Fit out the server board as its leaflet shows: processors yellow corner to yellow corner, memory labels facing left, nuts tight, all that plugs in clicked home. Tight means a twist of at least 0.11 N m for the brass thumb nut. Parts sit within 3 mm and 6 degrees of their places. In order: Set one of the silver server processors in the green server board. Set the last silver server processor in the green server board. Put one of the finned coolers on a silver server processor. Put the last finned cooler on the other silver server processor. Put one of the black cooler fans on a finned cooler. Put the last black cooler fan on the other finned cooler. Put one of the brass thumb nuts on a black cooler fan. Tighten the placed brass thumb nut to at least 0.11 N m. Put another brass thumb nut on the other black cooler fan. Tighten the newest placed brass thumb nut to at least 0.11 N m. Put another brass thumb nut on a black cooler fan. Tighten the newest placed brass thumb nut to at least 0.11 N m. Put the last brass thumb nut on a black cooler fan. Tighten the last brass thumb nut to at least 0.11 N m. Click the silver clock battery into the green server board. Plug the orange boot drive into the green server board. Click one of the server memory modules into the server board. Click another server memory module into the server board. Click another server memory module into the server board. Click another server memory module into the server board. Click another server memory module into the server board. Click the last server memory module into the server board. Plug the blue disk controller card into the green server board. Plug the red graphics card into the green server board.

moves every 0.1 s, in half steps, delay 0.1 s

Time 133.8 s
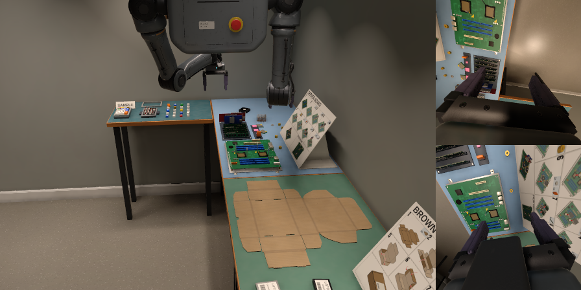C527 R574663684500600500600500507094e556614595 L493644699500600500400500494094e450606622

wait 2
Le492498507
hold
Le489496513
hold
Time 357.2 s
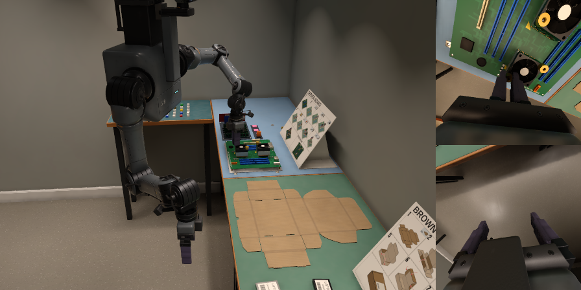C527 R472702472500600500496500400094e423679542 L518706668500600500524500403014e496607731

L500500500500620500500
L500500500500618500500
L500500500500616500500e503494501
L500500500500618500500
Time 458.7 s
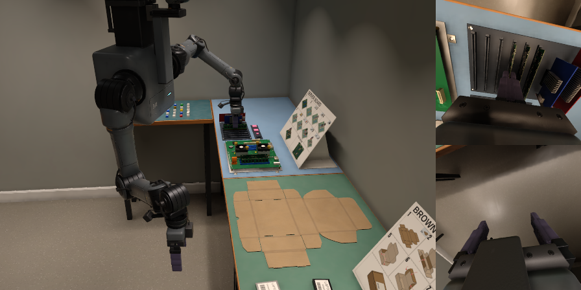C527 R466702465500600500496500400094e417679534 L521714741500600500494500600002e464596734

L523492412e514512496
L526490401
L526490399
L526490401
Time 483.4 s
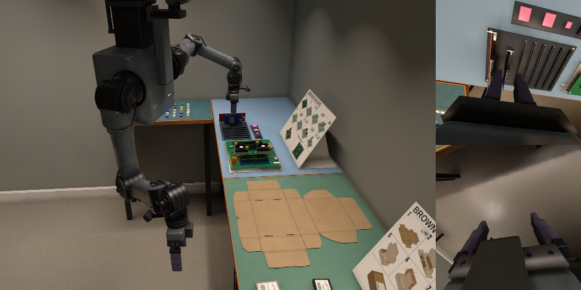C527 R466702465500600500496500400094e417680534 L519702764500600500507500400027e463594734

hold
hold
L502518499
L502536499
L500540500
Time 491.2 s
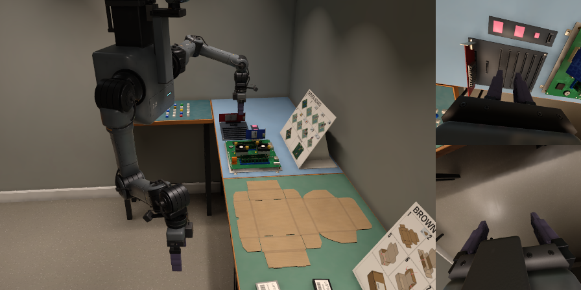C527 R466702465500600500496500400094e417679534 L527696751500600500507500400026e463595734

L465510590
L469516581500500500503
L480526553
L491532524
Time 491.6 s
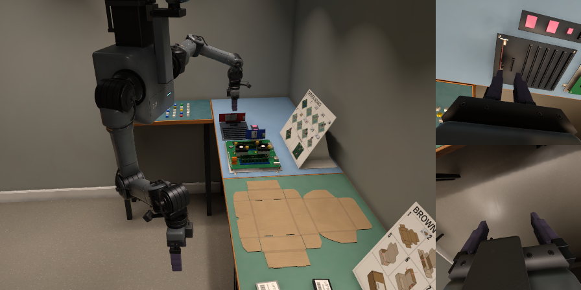C527 R466702465500600500496500400094e417679534 L519698771500600499507499400026e465595734

L497524506
L499508503
hold
hold
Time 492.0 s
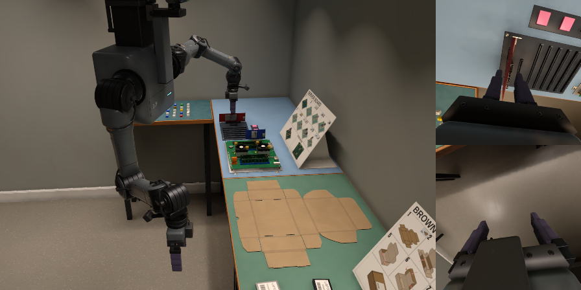C527 R466702465500600500496500400094e417679534 L518703774500600499507499400029e468596733

hold
hold
hold
L502518499
L502536499
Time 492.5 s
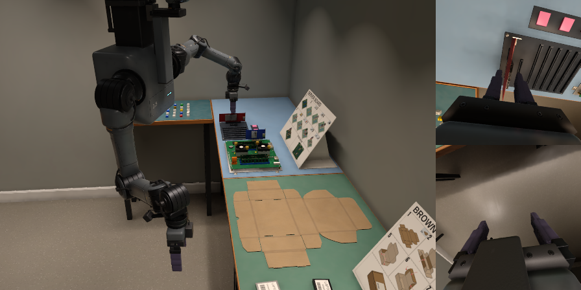C527 R466702465500600500496500400094e417679534 L518703774500600500507500400029e468596733

L501540497
L500534500
L501518502
L500506500
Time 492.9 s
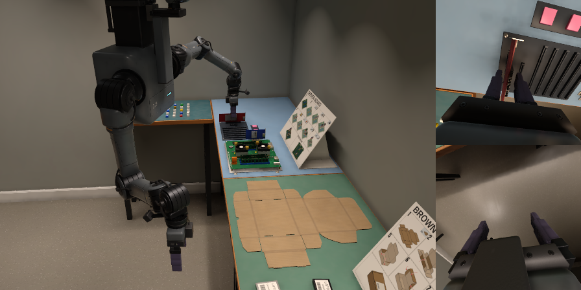C527 R466702465500600500496500400094e417679534 L519711774500600500507500400029e472598732

hold
L498500501501500502471
hold
hold
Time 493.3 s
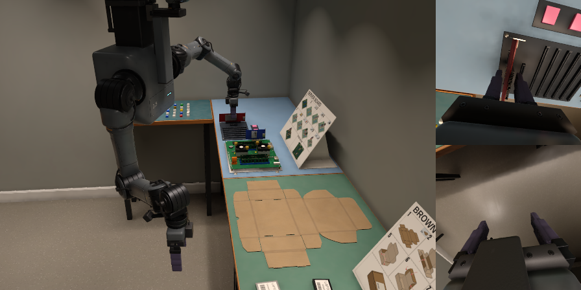C527 R466702465500600500496500400094e417679534 L518712774500600500507500400029e473598732

hold
hold
hold
hold
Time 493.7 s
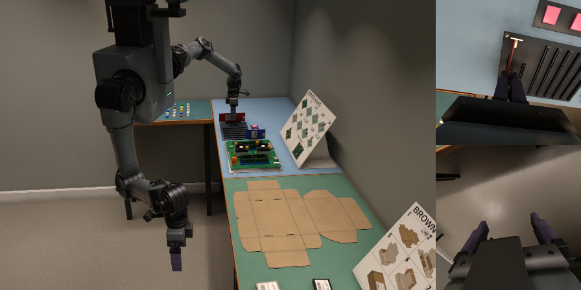C527 R466702465500600500496500400094e417679534 L519712774500600500507500400009e473598732

hold
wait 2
L500488500
L500478500
L500470500
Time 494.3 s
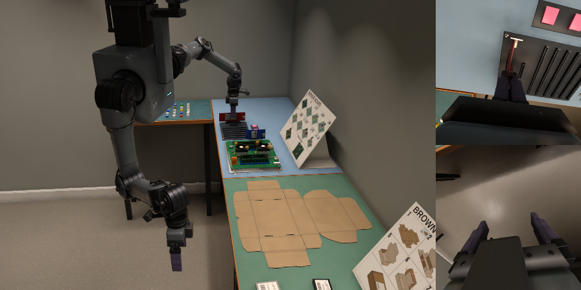C527 R466702465500600500496500400094e417679534 L519710774500600500507500400009e473598732

L501468495
L510470469e469498507
L519474438
L523472417
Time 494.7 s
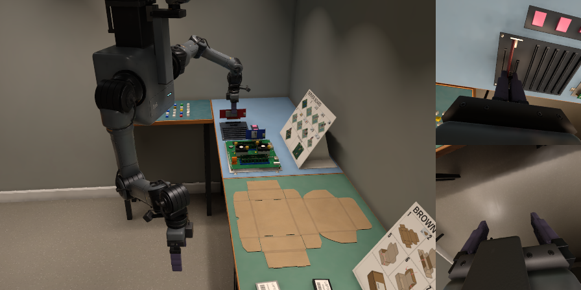C527 R466702465500600500496500400094e417679534 L520704770500600500507500400009e467596733

L526470406
L527470403
L527470403
Re500498500 L528470405e500506500
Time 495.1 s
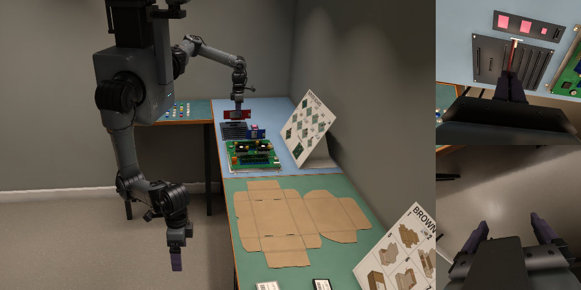C527 R466702465500600500496500400094e417680534 L526697749500600500507500400009e462595734

L528468405
L528468402
L527470403
L525470404
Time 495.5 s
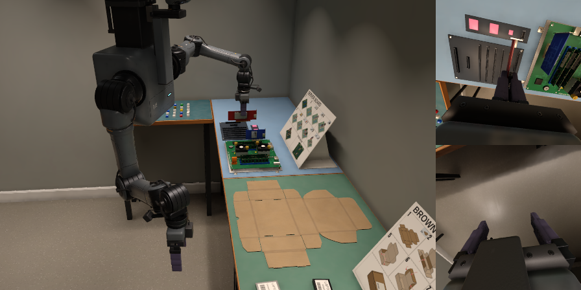C527 R466702465500600500496500400094e417680534 L532690727500600500507500400009e463596734

L527470403
L528470405
L528476405
L525504411
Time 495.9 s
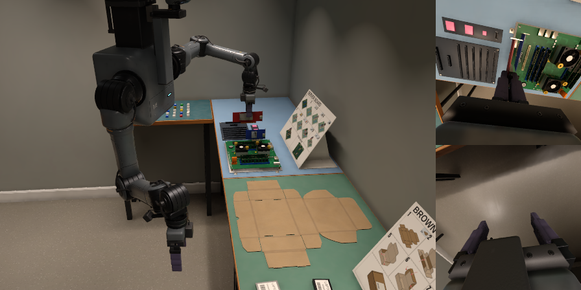C527 R466702465500600500496500400094e417680534 L538684706500600500507500400009e472596732

L523538424
L512570453e550506482
L503586482e536508486
L499572498e522508490
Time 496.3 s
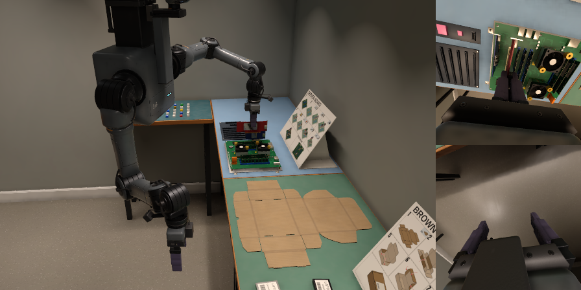C527 R466702465500600499496499400094e417679534 L541694692499600500507500400009e484597728

L499548503
L501526502
L501512502
hold
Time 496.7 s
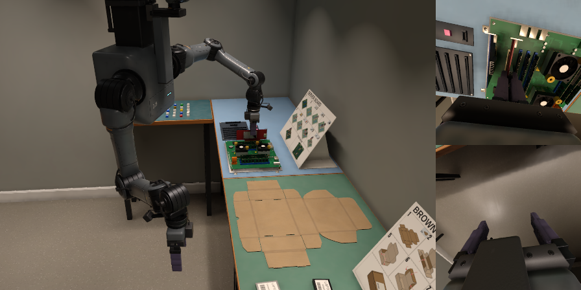C527 R466702465500600500496500400094e417679534 L541704692500600500507500400009e487598726

hold
hold
L500504500
L500508500
L498512501
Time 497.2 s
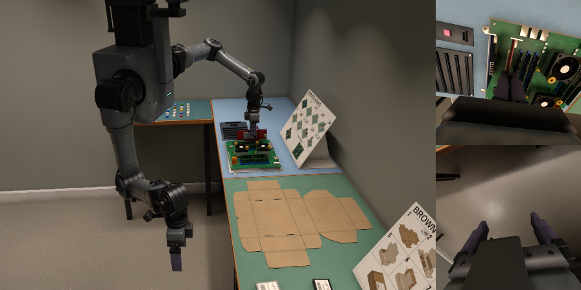C527 R466702465500600500496500400094e417679534 L541704692500600500507500400009e487599726

L495514503
L492518502
L490522503
L486526504
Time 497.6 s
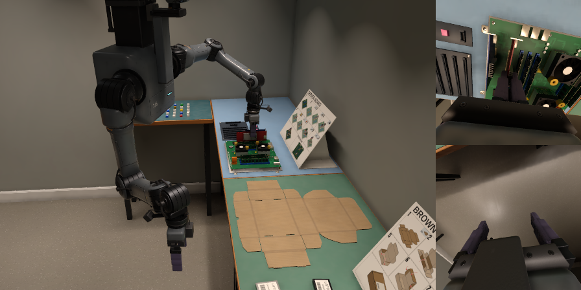C527 R466702465500600500496500400094e417679534 L541706692500600500507500400009e488599726

L484530505
L484530505
L486528504
L492514502
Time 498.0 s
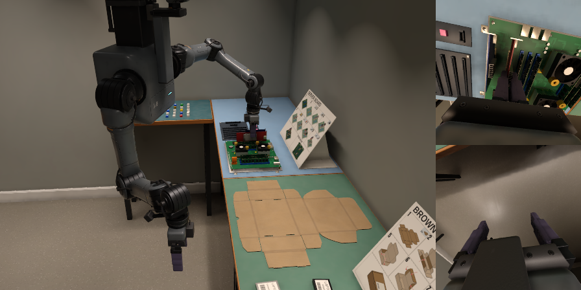C527 R466702465500600500496500400094e417679534 L541707692501600499506499400009e487599726

L498502501
L500500500
hold
hold
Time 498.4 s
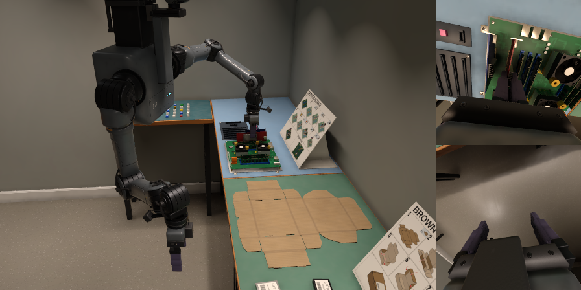C527 R466702465500600500496500400094e417679534 L541707692501600500506500400009e488599726

hold
L500500500501500502510
hold
hold
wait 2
